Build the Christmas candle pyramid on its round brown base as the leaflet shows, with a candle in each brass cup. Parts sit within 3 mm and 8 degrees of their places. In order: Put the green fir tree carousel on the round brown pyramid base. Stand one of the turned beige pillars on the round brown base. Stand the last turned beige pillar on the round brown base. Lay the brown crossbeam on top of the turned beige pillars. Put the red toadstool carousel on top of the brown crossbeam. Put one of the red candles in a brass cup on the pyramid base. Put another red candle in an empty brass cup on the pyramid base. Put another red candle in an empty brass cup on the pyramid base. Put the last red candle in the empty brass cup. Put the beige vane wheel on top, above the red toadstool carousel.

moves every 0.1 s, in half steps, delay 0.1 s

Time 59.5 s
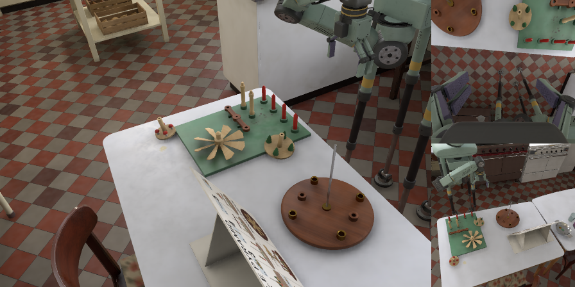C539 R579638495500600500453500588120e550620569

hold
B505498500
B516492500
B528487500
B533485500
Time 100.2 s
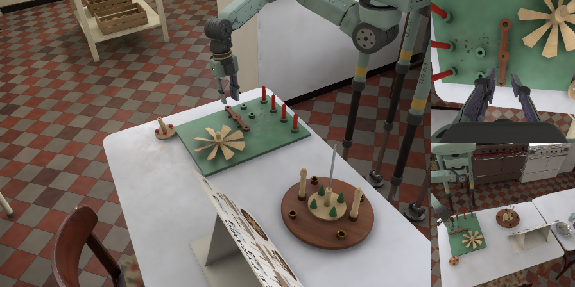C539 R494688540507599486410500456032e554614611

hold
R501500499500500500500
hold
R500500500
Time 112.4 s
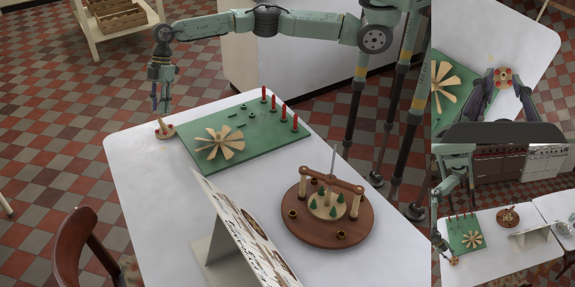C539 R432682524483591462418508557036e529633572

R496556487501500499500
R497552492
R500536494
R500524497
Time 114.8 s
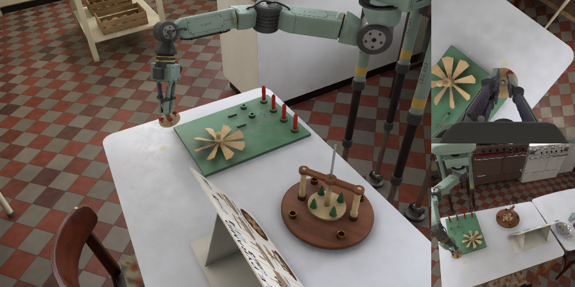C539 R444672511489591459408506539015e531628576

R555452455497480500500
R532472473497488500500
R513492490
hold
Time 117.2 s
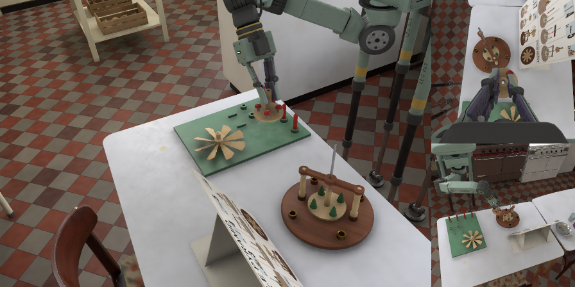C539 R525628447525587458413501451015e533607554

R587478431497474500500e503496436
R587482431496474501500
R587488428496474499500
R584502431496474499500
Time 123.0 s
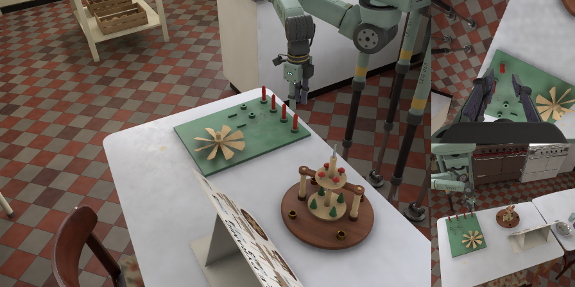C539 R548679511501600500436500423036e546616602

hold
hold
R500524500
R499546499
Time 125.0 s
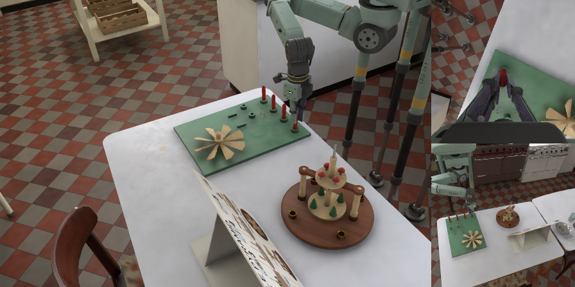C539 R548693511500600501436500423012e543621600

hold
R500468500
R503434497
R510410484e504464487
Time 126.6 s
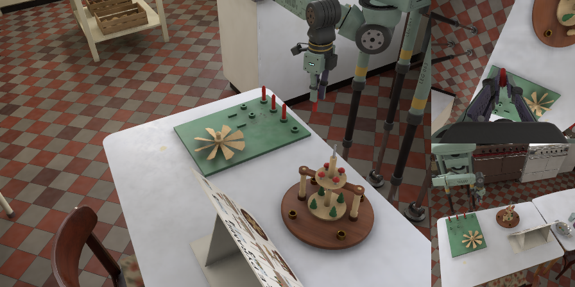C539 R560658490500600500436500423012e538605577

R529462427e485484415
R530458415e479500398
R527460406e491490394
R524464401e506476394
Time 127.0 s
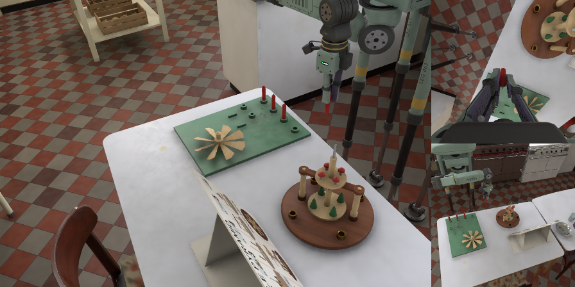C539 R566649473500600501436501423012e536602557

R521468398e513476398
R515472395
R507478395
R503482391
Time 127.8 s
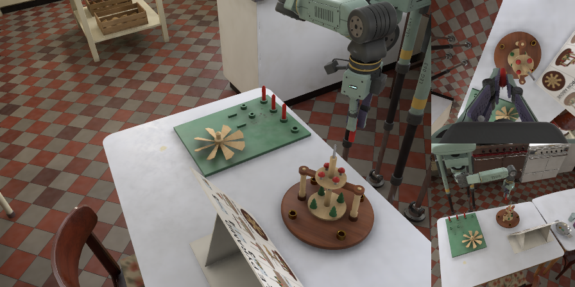C539 R568642425501600502436502423012e548599513

R476526399
R472538403
R470554413
R472570425
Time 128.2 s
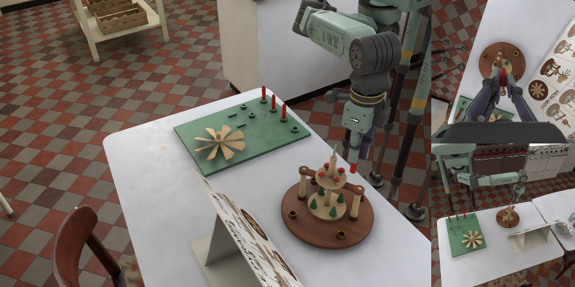C539 R563651405501600502436502423012e557607495

R477588444
R483598463
R487606482
R493602493
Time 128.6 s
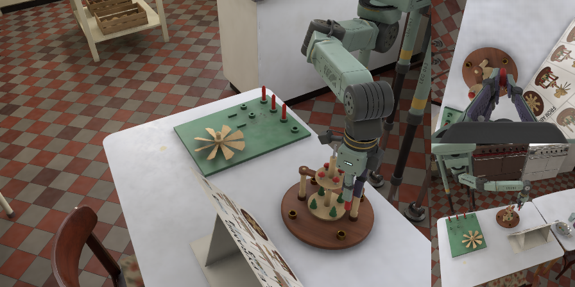C539 R561669398500600501436501423012e558617488

R497586500
R499562501
R499530501
R500508500
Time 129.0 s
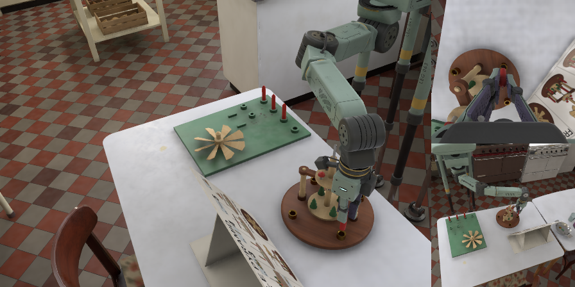C539 R560683398500600501436500423012e556623488

hold
hold
R499510499
R499518499
R500522500
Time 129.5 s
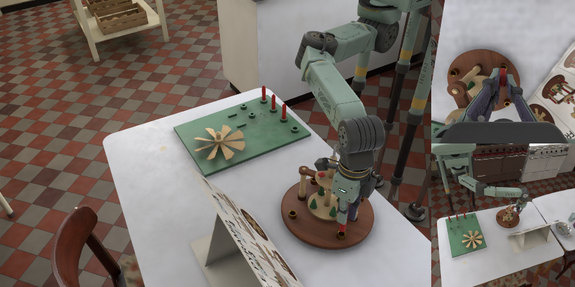C539 R560684398500600501436500423012e556624488

R500522500
R499522501
R500520500
R500512500
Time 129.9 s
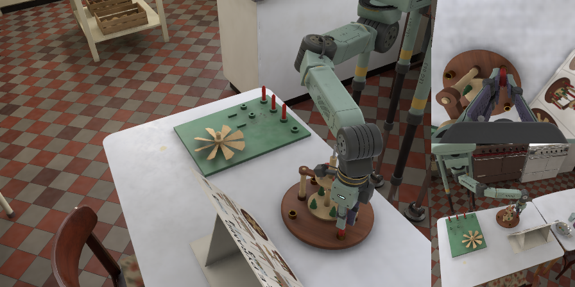C539 R560689398500600501436500423012e555626488

hold
hold
R500500500500500500524
hold
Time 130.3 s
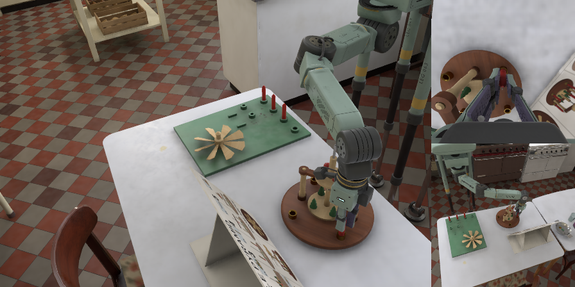C539 R560690398500600501436500423012e555626488

hold
hold
hold
hold
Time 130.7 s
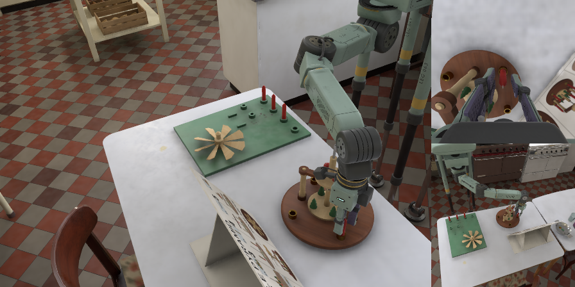C539 R560690398500600501436500423036e555626488

hold
hold
hold
R500474500
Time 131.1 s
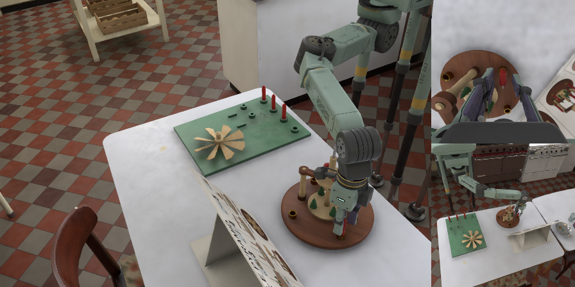C539 R560690398500600501436501423036e555626488

R500446500
R500426500
R500420500
R500406500
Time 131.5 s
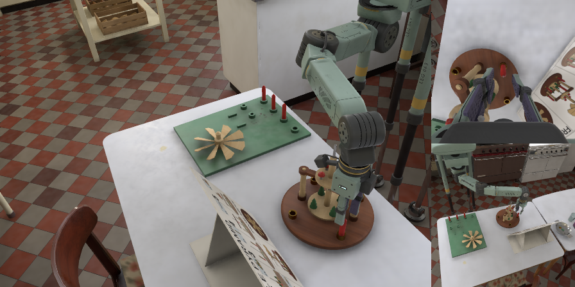C539 R560676398500600500436500423036e557620488

R504404507
R519414535
R535430565e467456557
R541452587
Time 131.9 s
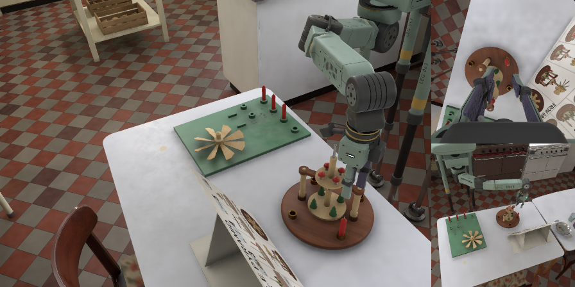C539 R564658405500600500436500423036e555610494

R544468598
R540482603
R535488607
R530494610e463484587
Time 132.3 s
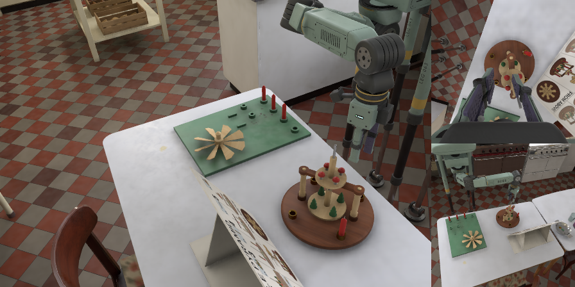C539 R573652430499600499436499423036e546603513

R524498613e456512583
R517500611e457522584
R509504612e466514590
R503506615e475506598
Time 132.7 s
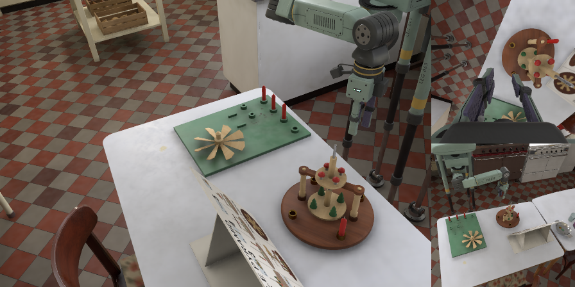C539 R576652454499600499436499423036e537604532

R496508613e479510602
R487514613e482518608
R479516611e493512616
R473518608e502514622
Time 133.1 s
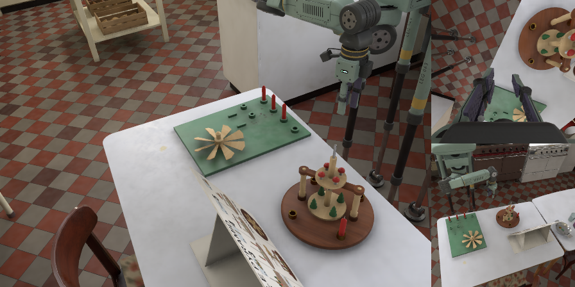C539 R573654475499600500436499423036e534606555

R465520608501500499500e506528623
R458522604e509544617
R452526601e522538621
R448530594e536530618
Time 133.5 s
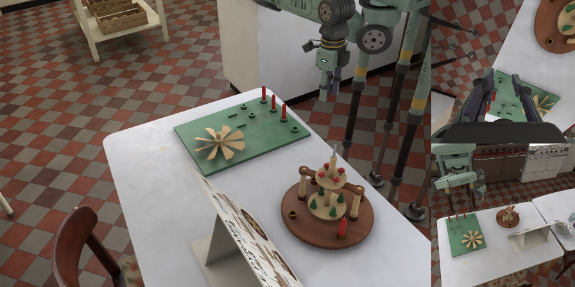C539 R564659497500600499436499423036e536614582

R442532591e553514618
R436536591e557524611
R436538586
R437548576
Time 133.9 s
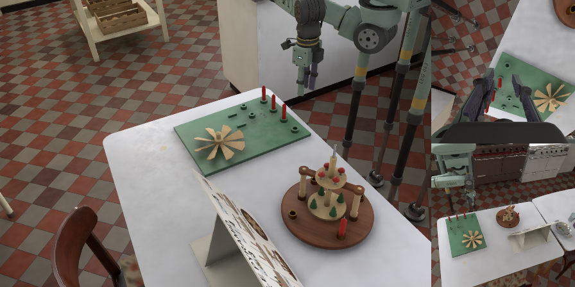C539 R551666516500600500436500423036e547620605

R440556567
R457556547
R474550527
R487530510
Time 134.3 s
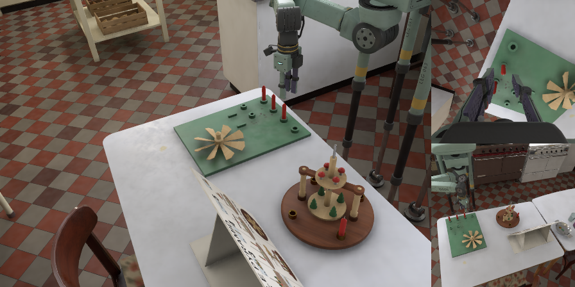C539 R541678526501600500436500423036e553630615

hold
hold
hold
R499524499
R499548499e497528503
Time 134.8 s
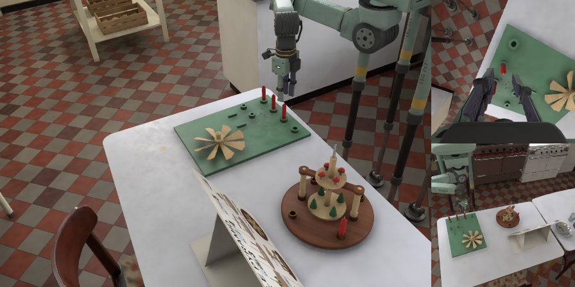C539 R540679527500600500436500423036e553631615

R500556500e499534504
R500552500e500534506
R500538500e500522503
R500524500
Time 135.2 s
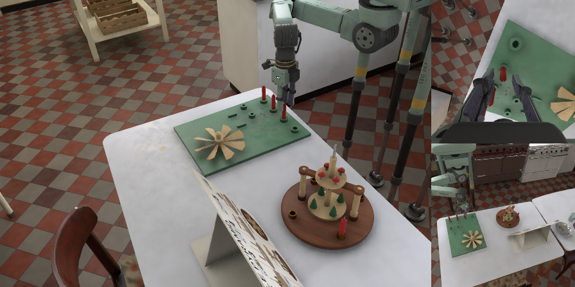C539 R540691527500600500436500423036e553638616

hold
hold
hold
R500500500500500500464
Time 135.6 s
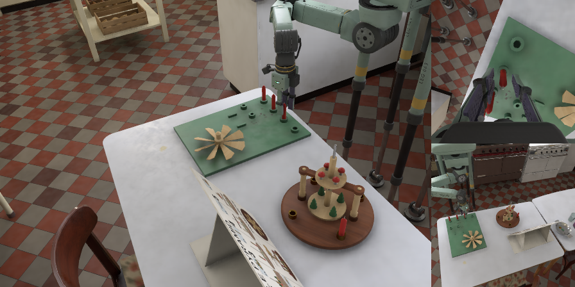C539 R540693527500600500436500423036e553638616

hold
hold
hold
hold
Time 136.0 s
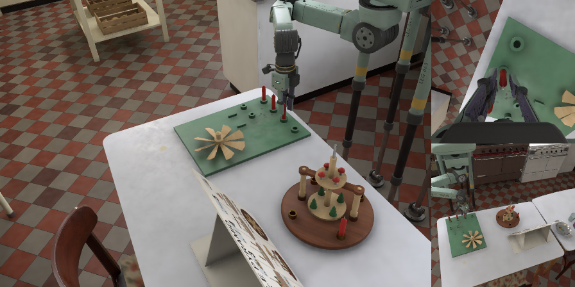C539 R540693527500600500436500423013e553638616

hold
hold
hold
hold
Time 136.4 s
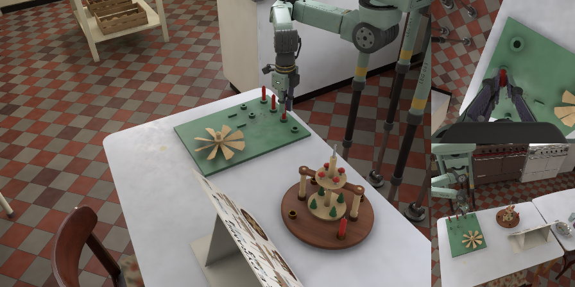C539 R540693527500600500436500423012e553638616

hold
R500470500
R497438494
R484422476
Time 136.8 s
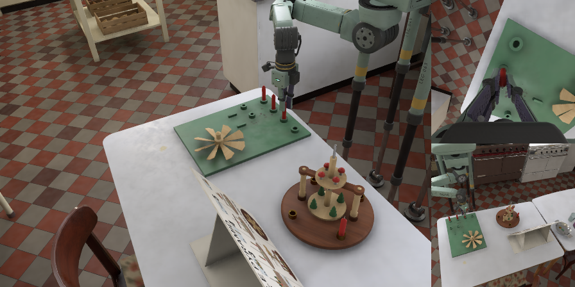C539 R540684526500600500436500423012e553635615

R471424452
R461434431
R458446420
R459460419
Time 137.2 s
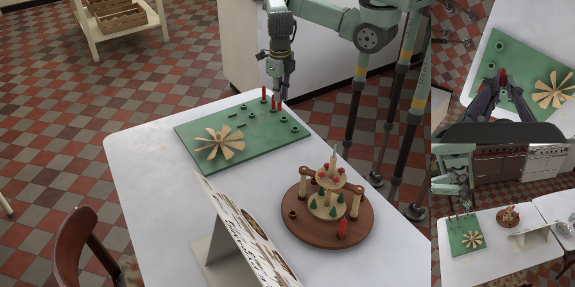C539 R533672513500600501436501423012e543625602

R464468423e458482423
R480484452e475494454
hold
R500500500
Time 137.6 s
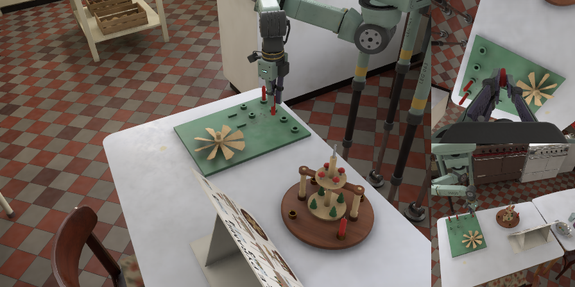C539 R528668503500600500436500423012e538622591

hold
R497500494
R490492470
R479484441
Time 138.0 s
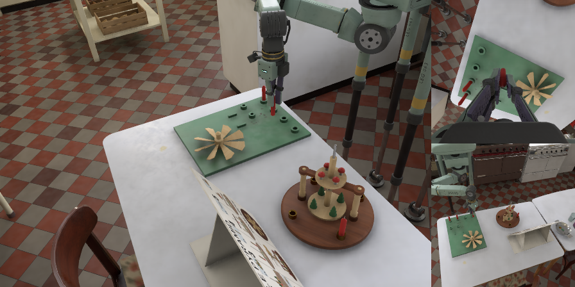C539 R527667500500600500436500423012e537622589

R475480414
R475480400
R479482390
R484486390
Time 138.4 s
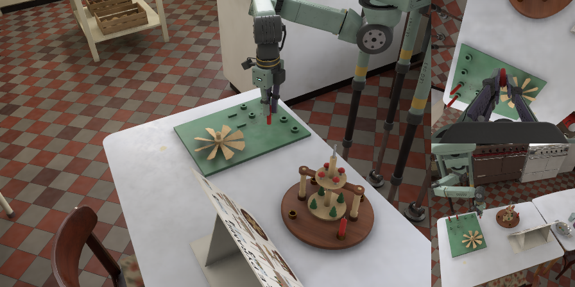C539 R522663477501600501436501423012e531618568

R491490386
R497496385e494502391
R503502388
R508506388
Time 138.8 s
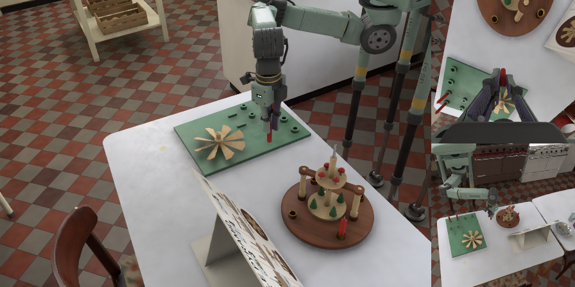C539 R522662456501600501436501423012e530617544

R517512388
R522518388
R527530392
R528540399
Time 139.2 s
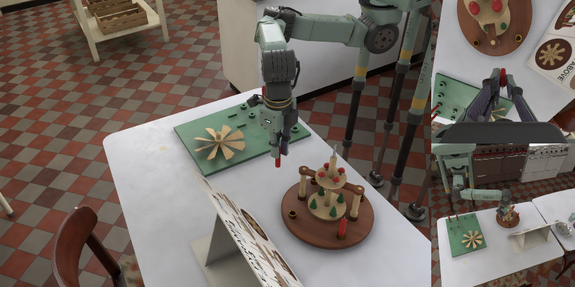C539 R527667430501600501436501423012e535619521

R530556412
R529570425
R518568453
R508558477
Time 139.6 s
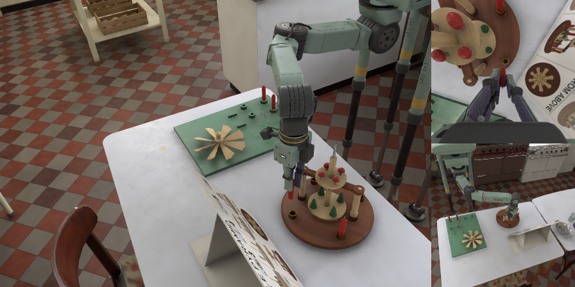C539 R532680417500600501436501423012e541625506

R501532493497500500500
R501512499
hold
hold
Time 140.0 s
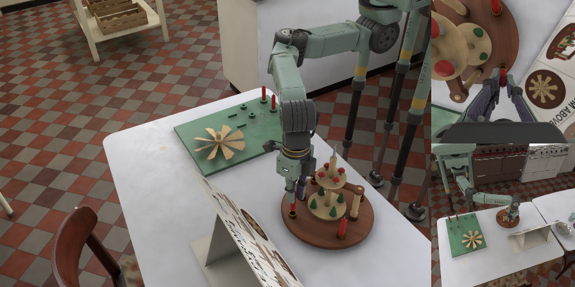C539 R533683416500600500436500423012e540627506

R500510500
R500518500
R500522500
R500522500
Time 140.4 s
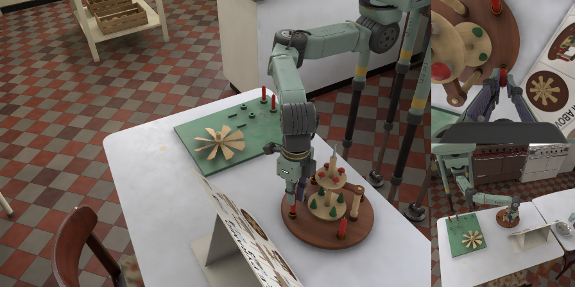C539 R533687416500600500436500423012e540629506

R500524500
R500522500
R500512500
hold
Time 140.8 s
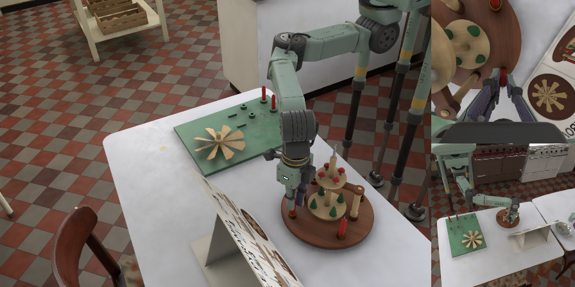C539 R533690416500600500436500423012e539631506

hold
R500502500500500500524
hold
hold
hold
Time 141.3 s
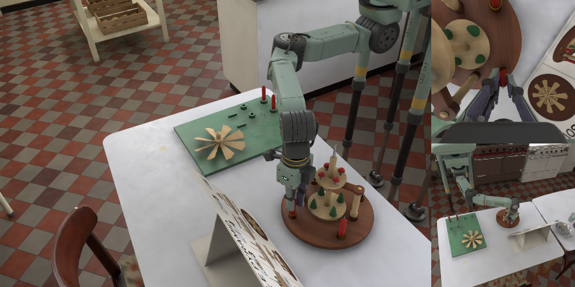C539 R533690416500600500436500423021e539631506

hold
hold
hold
hold
R500472500
